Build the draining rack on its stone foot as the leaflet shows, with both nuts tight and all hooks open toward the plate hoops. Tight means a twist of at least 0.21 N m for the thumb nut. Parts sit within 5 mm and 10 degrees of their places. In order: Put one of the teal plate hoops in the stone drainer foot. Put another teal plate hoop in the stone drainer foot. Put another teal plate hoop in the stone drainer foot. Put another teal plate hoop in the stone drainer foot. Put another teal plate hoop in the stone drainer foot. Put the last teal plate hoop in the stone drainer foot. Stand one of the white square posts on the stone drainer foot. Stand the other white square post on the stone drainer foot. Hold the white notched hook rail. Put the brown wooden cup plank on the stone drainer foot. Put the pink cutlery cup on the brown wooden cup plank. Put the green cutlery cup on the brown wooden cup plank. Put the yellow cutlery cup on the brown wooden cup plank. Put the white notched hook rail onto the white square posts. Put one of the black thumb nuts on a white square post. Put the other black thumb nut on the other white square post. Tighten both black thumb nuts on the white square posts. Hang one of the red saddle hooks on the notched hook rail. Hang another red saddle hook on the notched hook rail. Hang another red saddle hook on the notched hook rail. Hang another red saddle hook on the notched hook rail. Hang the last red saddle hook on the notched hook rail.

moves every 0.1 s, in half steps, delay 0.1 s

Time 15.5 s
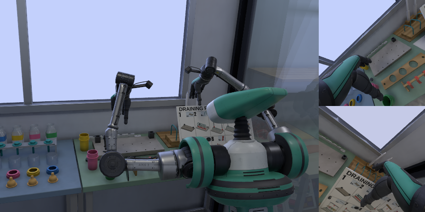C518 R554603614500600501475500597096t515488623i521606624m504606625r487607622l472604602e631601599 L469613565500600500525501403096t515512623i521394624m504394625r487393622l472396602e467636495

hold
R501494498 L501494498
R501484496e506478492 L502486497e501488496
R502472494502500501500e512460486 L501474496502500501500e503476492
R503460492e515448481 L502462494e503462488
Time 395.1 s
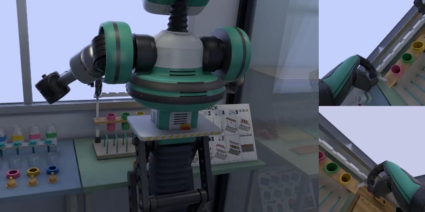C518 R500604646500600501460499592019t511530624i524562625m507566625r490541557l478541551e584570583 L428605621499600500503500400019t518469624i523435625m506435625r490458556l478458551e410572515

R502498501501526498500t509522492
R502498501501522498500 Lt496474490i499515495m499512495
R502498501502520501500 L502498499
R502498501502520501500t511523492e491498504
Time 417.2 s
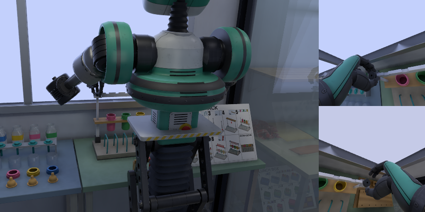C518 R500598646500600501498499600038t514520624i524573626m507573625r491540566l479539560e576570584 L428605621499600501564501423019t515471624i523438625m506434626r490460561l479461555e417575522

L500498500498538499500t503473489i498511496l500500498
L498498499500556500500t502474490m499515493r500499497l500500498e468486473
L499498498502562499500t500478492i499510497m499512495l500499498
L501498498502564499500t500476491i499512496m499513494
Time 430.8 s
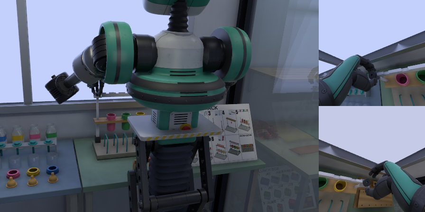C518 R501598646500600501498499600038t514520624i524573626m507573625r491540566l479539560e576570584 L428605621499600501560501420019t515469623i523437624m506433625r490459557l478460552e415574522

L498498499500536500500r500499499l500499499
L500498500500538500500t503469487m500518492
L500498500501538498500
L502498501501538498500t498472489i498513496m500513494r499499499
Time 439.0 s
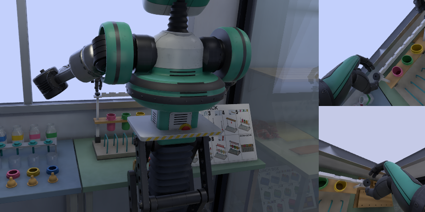C518 R500597646500600501498499600038t514520624i524573626m507573625r491540566l479539560e576570584 L428599621499600500506500400038t515480624i523427625m506426625r490460566l478461560e407568516

L502510501500454500500
L502512501500450500500
L500512500500450500500
L500514500498452499500
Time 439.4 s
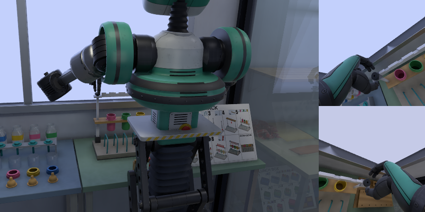C518 R500597646500600501498499600038t514520624i524573626m507573625r491540566l479539560e576570584 L428602621500600501543501410038t515480624i523427625m506426625r490460566l478461560e411572519

L500514500498458501500
L500512500499470502500
L500508500500480500500t500499500i501502500m500502500
Lt500493500i501507500m500508500
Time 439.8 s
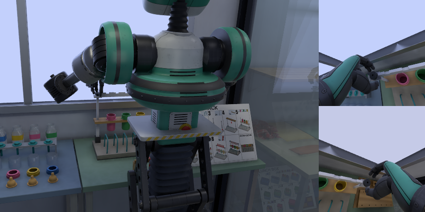C518 R500598646500600501498499600038t514520624i524573626m507573625r491540566l479539560e576570584 L428604621500600500562501422038t515479624i523427625m506426625r490460566l478461560e415573522

L501502498t500489500i500511500m500511500
Li500509500m500510500
L500500500t500499501m500499500
Lt500495499i499502499m500503498
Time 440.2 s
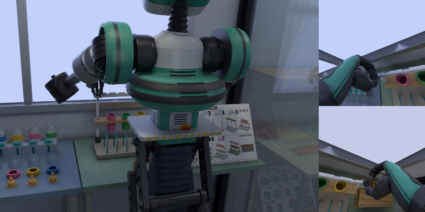C518 R500597646500600501498499600038t514520624i524573626m507573625r491540566l479539560e576570584 L428605621500600500564500423023t515474625i524437626m506434625r490460566l478461560e416574523

Lt502481494i498508497m500510496r500500498l501500498
Lt503469487i497514494m499516493r500500497
Lt504467485i498516494m499518492l501500497
Lt504467486i498517494m499520492r500500497
Lt503468486m499520491r500500497l500500498
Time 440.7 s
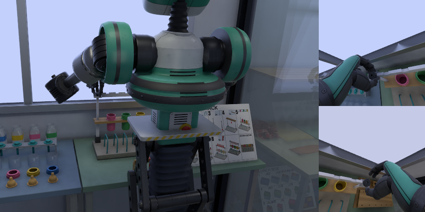C518 R501598646500600501498499600038t514520624i524573626m507573625r491540566l479539560e576570584 L428605622500600500564500423019t516470623i523438625m506434625r490460563l479461557e416574523

Lr500500497l500500498
L499500498500500500500t502470487i497514495m499518492r500500497l500500498
L499500498500514500500t502472489i497512496m499517493l500499498e488492493
L498498499500528500500t501474490i498512496r500499497l500499498
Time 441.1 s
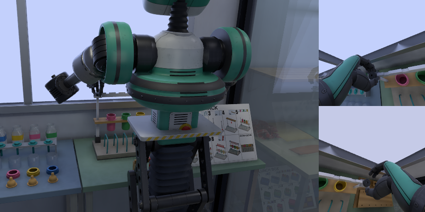C518 R501598646500600501498499600038t514520624i524573626m507573625r491540566l479539560e576570584 L428605621499600501563501422019t516470624i524438625m507434625r491460559l479461554e415573522

L498498499500536500500t500475491i498512496m498515494l500499498
L498498499500538500500t500476491i498512496m499514494l500499498
L501498498500540500500t499477492i498511496m500512495r499499499
L501498498500538500500t498478492m500510495l500499499
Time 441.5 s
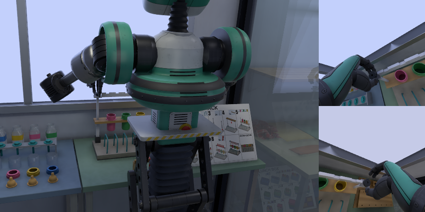C518 R500597646500600501498499600038t514520624i524573626m507573625r491540566l479539560e576570584 L428605621499600500544501410019t518471624i523437625m505437625r491459557l479459552e412572519

L502498501501530498500t495479493m500509496r499499499
L502498501501524498500r500498499
L502498501500522500500t493478492i499513496
L502498501500520500500t492477492
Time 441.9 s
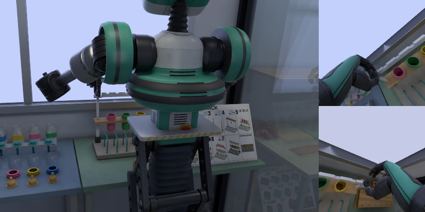C518 R500598646500600501498499600038t514520624i524573626m507573625r491540566l479539560e576570584 L428605621499600500521500402018t521470624i523436625m505438625r490457556l478458551e409571517

L502498501500520500500
L500498500502520501500t491478492m501510496
L501498498501520498500
L501498498501520498500t489479492
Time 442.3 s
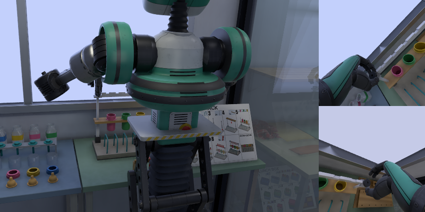C518 R500598646500600501498499600038t514520624i524573626m507573625r491540566l479539560e576570584 L428605622499600500509500400018t521470624i524437625m505437625r490457556l478458551e408570516

hold
L501498498500506500500t487479492i499512496m500509497
hold
Lt486480492m500508497
hold
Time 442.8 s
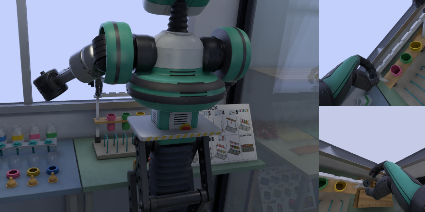C518 R500598646500600501498499600038t514520624i524573626m507573625r491540566l479539560e576570584 L428605621499600501501501400018t522470624i524436625m506437625r490457556l478458551e408570515

Lt486481492i499511496
Lt486481493
hold
L501498498t486480492i499512496
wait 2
Lt494490497i500506498m500504498
L501498498498500499500t500500501i499500500m500501500
Lt500501500i500499500m500499500
L501500498500494500500t499502500i500498500m500498500
L501500498500464500500t498502500i500497500m500498500
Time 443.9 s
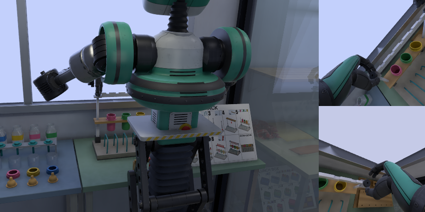C518 R500597646500600501498499600038t514520624i524573626m507573625r491540566l479539560e576570584 L428605621499600500502500400021t523472624i524435626m506436625r490457556l478458551e408570516

L501500498500430500500t499503500i500497500m500497500
L500500500500410500500t497506500i500494500m500493500r500502504l501502502e530514533
L502500501500412500500t495505500m500493500r500501503l501503503
L502498501499444502500t495503500m500496500r500502507l500502505
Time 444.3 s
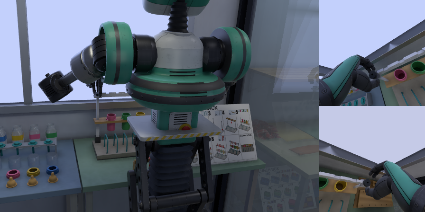C518 R500598646500600501498499600038t514520624i524573626m507573625r491540566l479539560e576570584 L428605621500600501557500418033t519477624i524429626m506429625r490458559l479460553e413573521

L500500500498478501500t496497500i500504500m500504500r500502508l500501507
Lt498490500i500510500m500511500r500501506
L498498499500502500500t499495499i500502499m500502499
Lt500491498i499504499m500503498r500500499l500499499
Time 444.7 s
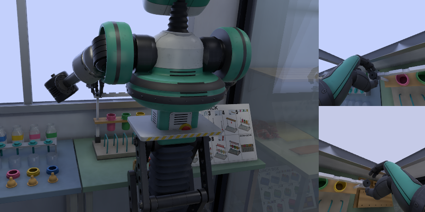C518 R500597646500600501498499600038t514520624i524573626m507573625r491540566l479539560e576570584 L428605621500600500564500423024t516473624i524434625m506433626r490460566l479461560e415573523

L500500500500500500500t500491498i499503499m500504498r500500497l501499498
Lt500490498i499506499m500506498l501500497
Lt500490498m500507498r500500498l500500498
Lt501489497i499506499m500507498r500499498
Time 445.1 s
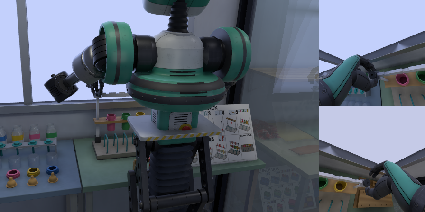C518 R500598646500600501498499600038t514520624i524573626m507573625r491540566l479539560e576570584 L428605621500600500564500423022t515471624i523435625m506433625r490460562l478461556e415573523

Lt501487497m500508498l500499499
Lt501486496i499506498r500499498
Lt502484496i499507498m499509497l501500499
Lt502483495i499508497m499510496
L499500498500502500500
L499500498500514500500t502481494i499509498m499511496r500500499l500500499
L498498499500528500500t502480494
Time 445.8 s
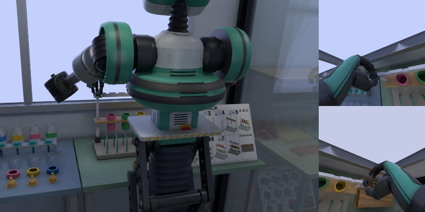C518 R501598646500600501498499600038t514520624i524573626m507573625r491540566l479539560e576570584 L428605621499600500562501422021t515471624i523436625m506433625r490459561l479460555e414573522

L500498500500536500500t502479493m500512496l500499499
L501498498500538500500t501478493i499511497r499499499
L501498498500538500500
L502498501501538498500t498477492i498513496r500499498l500500499
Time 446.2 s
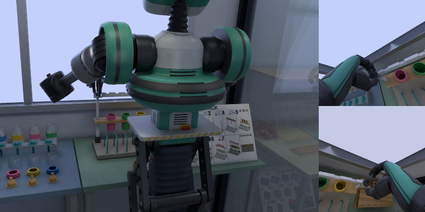C518 R500597646500600501498499600038t514520624i524573626m507573625r491540566l479539560e576570584 L428605621499600500540500409019t519470624i524435626m506436625r490458559l479459554e411572518

L502498501501530498500t497476491m499510496
L502498501502524501500t495475490i498514495l500500498
L502498499502520501500t494474490i499515495r500500499
L502498499500520500500
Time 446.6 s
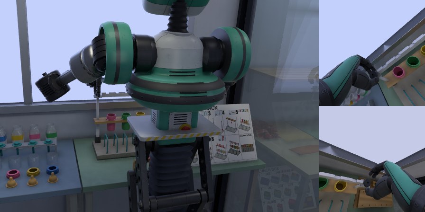C518 R500598646500600501498499600038t514520624i524573626m507573625r491540566l479539560e576570584 L428605621499600500521501402018t521469624i523435626m505437625r490458558l478459552e409571516

L502498501500520500500t493475490r499499498l500499499
L502498501501520498500t492476490m501509496
L502498501501520498500t491477491i498514495e492490498
L502498501500520500500t490479492
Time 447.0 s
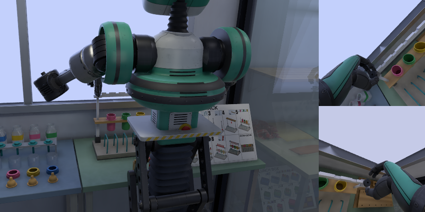C518 R500598646500600501498499600038t514520624i524573626m507573625r491540566l479539560e576570584 L428605621500600500508500400017t521468624i524435625m504436625r490457556l478458551e408570515

Lt489479492i498513496
L502498499500506500500m501509496
hold
Lt487479492m501508497
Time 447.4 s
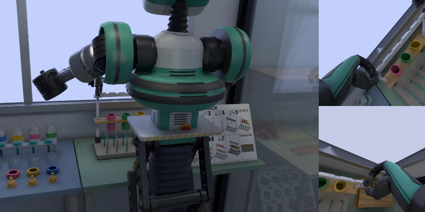C518 R500598646500600501498499600038t514520624i524573626m507573625r491540566l479539560e576570584 L428605621499600500501500400018t521469624i523435626m505436625r489457556l478458551e407569515

Lt495485495i499510497m501506497
Lt496495498i500503499m500502499
L500500500500500500500t500501500i500499500m499500500
Lt499501500i500498500m500499500
Lt499502500i500497500m500498500
L501498498498500499500t499502500i500497500m500498500
Lt498506500i500495500m500494500r500501501l500501501
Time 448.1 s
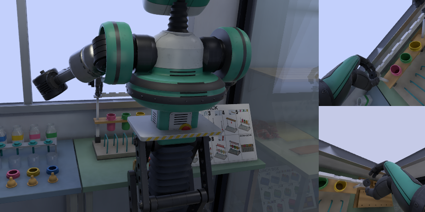C518 R500597646500600501498499600038t514520624i524573626m507573625r491540566l479539560e576570584 L428605621499600500501500400024t522472624i523432625m505434625r489457556l478458551e407569515

Lt496508500i500495500m501492500r500500503l500500503
L500498500t495507500i500496500m501495500r500502506l500501504
L500488500m501498500r500501503l502503504
L500478500t497501500r501503504l501502504
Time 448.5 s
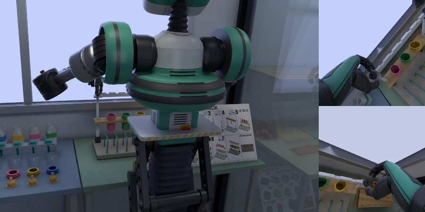C518 R500598646500600501498499600038t514520624i524573626m507573625r491540566l479539560e576570584 L428604621499600500501500400037t517479624i523427625m506427625r490459561l478460555e407569516

L500472500r501502504l501501504
L501474498r500501503
L500482500r500500502
Lr500499501
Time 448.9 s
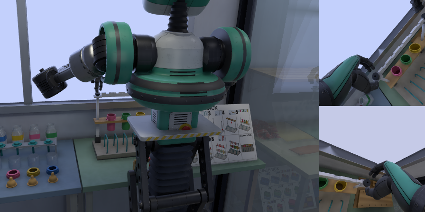C518 R500597646500600501498499600038t514520624i524573626m507573625r491540566l479539560e576570584 L428599621499600500501500400038t515480624i523427625m506427625r490461564l479461559e407567516

Lr500499501
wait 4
L500500500
hold
hold
L500500500
Re489516493
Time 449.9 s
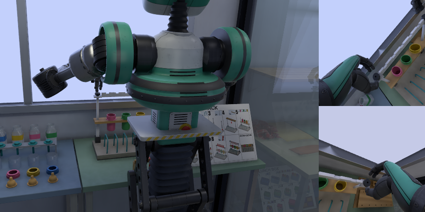C518 R500597646500600501498499600038t514520624i524573626m507573625r491540566l479539560e576570584 L428599621499600500501500400038t515480624i523427625m506427625r490460566l479461559e407567517

Re476534481
Re468544473
Re464544472
Re462542471
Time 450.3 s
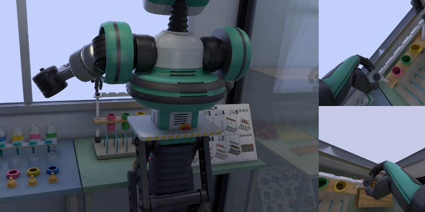C518 R500597646500600501498499600038t515520624i524573626m507573625r491540566l479539560e570578579 L428599621499600500501500400038t515480624i523427625m506427625r490460566l479461559e407567517

hold
Re488510491
R500500500501500498500
hold
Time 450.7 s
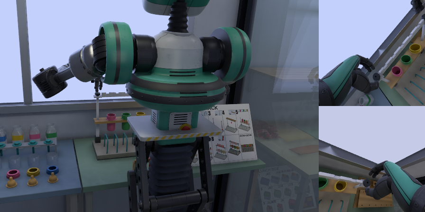C518 R500597646500600501498499600038t515520624i524573626m507573625r491540566l479539560e567582576 L428599621499600500501500400038t515480624i523427625m506427625r490460566l479461559e407567517

hold
R515496500504496501500
R533492501508492502500
R564488501514484502500
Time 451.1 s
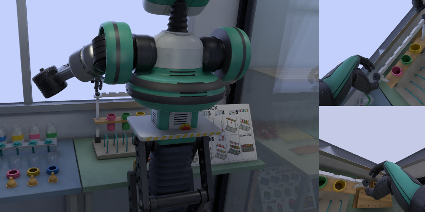C518 R502597646500600503496497600038t515520624i524573626m507573625r491540566l479539560e568582576 L428599621500600500501500400038t515480624i523427625m506427625r490460566l479461559e407567517

R589484499518478503500
R610480500522472504500
R620478501523470506500
R624478500525468509500
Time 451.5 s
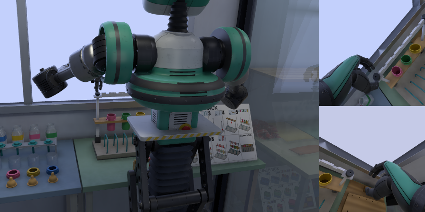C518 R525593648495598519477480595038t515520624i524573626m507573625r491540566l479539560e596583567 L428599621500600500501500400038t515480624i523427625m506427625r490460566l479461559e407567517

R622478500525468509500e644454421
R614480500523472508500
R601482500521474508500
R574486501515480506500
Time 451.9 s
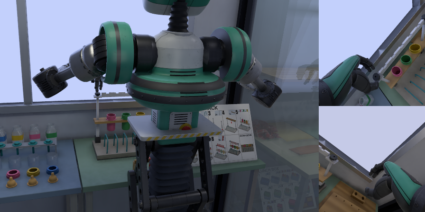C518 R546589648485594532461465585038t515520624i524573626m507573625r491540566l479539560e618575555 L428599621500600500501500400038t515480624i523427625m506427625r490460566l479461559e407567517

R545490502509488505500
R520496501
R506500502
hold
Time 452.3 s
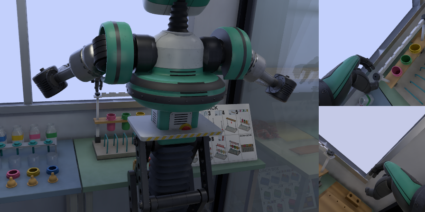C518 R554587649480591536455458579038t515520624i524573626m507573625r491540566l479539560e628567547 L428599621499600500501500400038t515480624i523427625m506427625r490460566l479461559e407567517

R500500500500500500500
hold
hold
Lt500504501i500495501m500504498
Lt499513502i497484502m499517488
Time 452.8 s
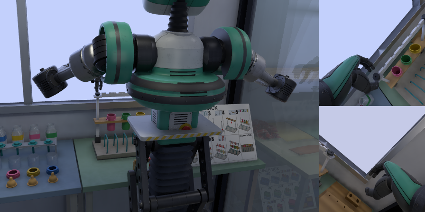C518 R554587649480591536455458579038t515520624i524573626m507573625r491540566l479539560e628567547 L428599621499600500501500400039t515481624i523426626m506428624r490460566l479461559e407567517

Lt500524500i496476500m499528468
Lt500526498i495478498m500523459
Lt500519497i494484496m501510466
Lt500510498m501502485
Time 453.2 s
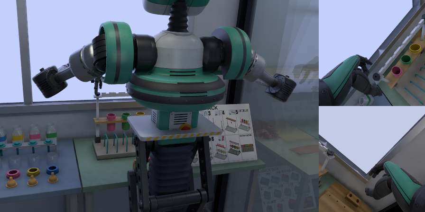C518 R554587649480591536455458579038t515520624i524573626m507573625r491540566l479539560e628567547 L428599621499600500501500400063t515506624i519400626m505456586r490460566l479461559e407567517

Lm501501494
Lm500500497
hold
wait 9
L508492492500498500500t500495501i500512502
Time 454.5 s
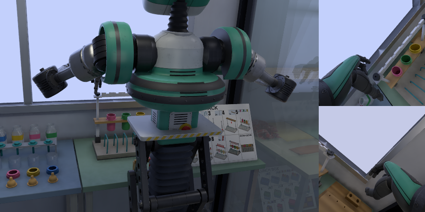C518 R554587649480591536455458579038t515520624i524573626m507573625r491540566l479539560e628567547 L428599621499600500501500400072t515512623i515395623m506456575r490460566l479461559e407567517

L518482480t500490501i500517502
L533468461500494500500t500488501i500516501
L549460447500492500500t500487500i500513500
L561474436500492500500t500488500i500512500
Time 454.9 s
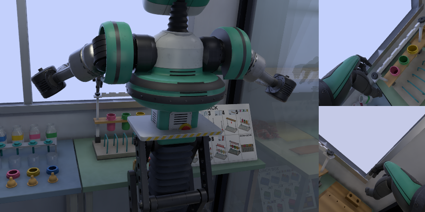C518 R554587649480591536455459579038t515520624i524573626m507573625r491540566l479539560e628567547 L433594616500600500505500400051t515501624i515412625m506456575r490460566l479461559e405567513

L566496431500490500500t500487500i500513500
L566528431500490500500t500488500i500511500
L566556431500490500500t500489500i500505500
L566572431498490499500t500490500i500504500e506530469
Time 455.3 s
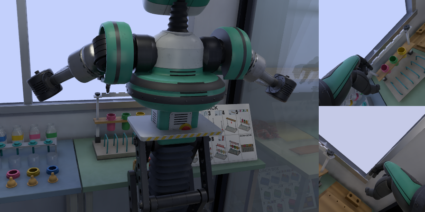C518 R554587649480591536455458579038t515520624i524573626m507573625r491540566l479539560e628567547 L446595604499600501511501401031t515487624i515426625m506457574r490460566l479461559e405569509

L564574432498490499500t500499500i500505500e510530472
L564576432498490499500t501488498i502517496m500500498r500500498l500500498
L566576433500490500500t500497500i500501500m501500500r500500501l500500501
L566576433500490500500t500492499i500504499m500500499r499500500l501500500
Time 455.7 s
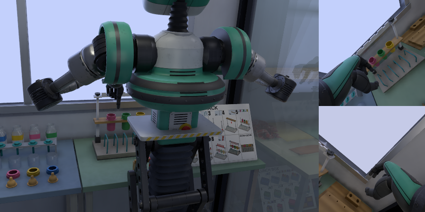C518 R554587649480591536455458579038t515520624i524573626m507573625r491540566l479539560e628567547 L460611589499600500518501402017t515478624i516435625m506457574r490460565l479461559e407576502

L566576433501490498500t500503501i499492502m500500501r500500501l500500501
L566576433500490500500
L566576433500490500500
L563576434498488499500e541540478
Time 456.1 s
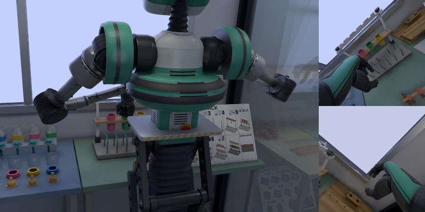C518 R554587649480591536455458579038t515520624i524573626m507573625r491540566l479539560e628567547 L476629573499600501526501403017t515476624i515431626m506457574r490460566l478461559e417588495

L560574438498490499500e541536480
L552572446500492500500e539532479
L542568458500494500500e534526480
L526558474500496500500e525516486
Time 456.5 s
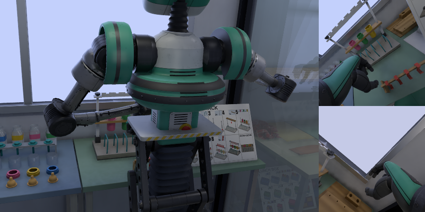C518 R554587649480591536455458579038t515520624i524573626m507573625r491540566l479539560e628567547 L487644562499600501532501405018t515477625i515431626m506457574r490460566l478461559e423594492

L511548489e515508492
L503534497e507504496
L500520500e502504499
L500510500e500502500
